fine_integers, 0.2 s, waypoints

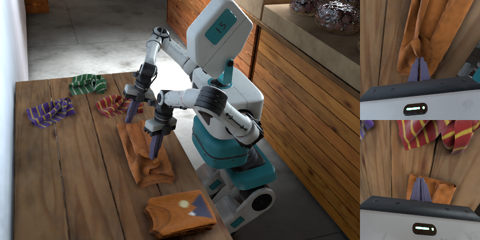R 392 -243 834, 34 0 -94, -94 0 -34, 2. L 359 68 856, 19 0 -98, -88 -44 -17, 4. Base. Camera 729 1347 1864, -29 -79 -53, -95 31 6
39173,-24278,83406,-20300,20383,-3578,152,35933,6822,85563,-25747,15991,-2408,401,0,0,0

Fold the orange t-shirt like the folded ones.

38967,-24202,82598,-20178,20266,-3747,199,35603,6849,83760,-26227,15174,-2642,226,2,0,1
